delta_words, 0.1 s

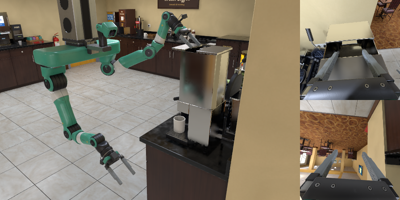R -125 797 913, 65 54 -54, 64 0 77, 80. L 256 235 1370, 61 61 -51, -64 0 -77, 80. Base. Camera 862, 0 39 92, 100 1 0

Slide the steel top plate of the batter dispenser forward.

R left 1 L right 4 up 2 near 2 tipleft 1 B500500500
